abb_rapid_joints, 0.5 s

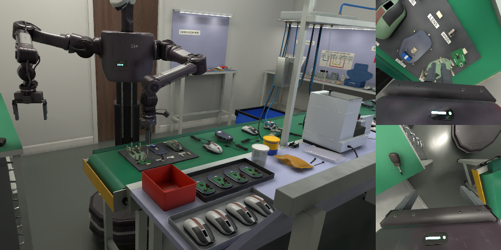R joints -11 104 -3 110 -72 8 112, 374 -456 192, 0 0 -100, 0 100 0, 110. L joints 83 25 -104 93 -73 -9 44, 459 82 90, 2 0 -100, 91 -40 2, 13. Torso joints 778. Base. Camera 1830 -71 642, -92 23 -32, 23 97 6
T_ROB_R: MoveAbsJ [-11.0,103.7,-3.5,109.8,-71.5,7.7,112.0], vmax, fine, tool0;
T_ROB_R: g_MoveTo 110.0;
T_ROB_L: MoveAbsJ [82.7,25.5,-103.9,93.3,-72.9,-9.1,43.6], vmax, fine, tool0;
T_ROB_L: g_MoveTo 12.7;
Set_torso [778.0];
Set_base [0.0,0.0,0.0];

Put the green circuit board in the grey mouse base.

T_ROB_R: MoveAbsJ [-10.5,103.7,-3.8,110.1,-71.7,7.6,112.2], vmax, fine, tool0;
T_ROB_L: MoveAbsJ [77.6,13.3,-100.9,68.7,-72.8,-9.1,62.4], vmax, fine, tool0;
Set_base [-0.1,0.1,0.0];
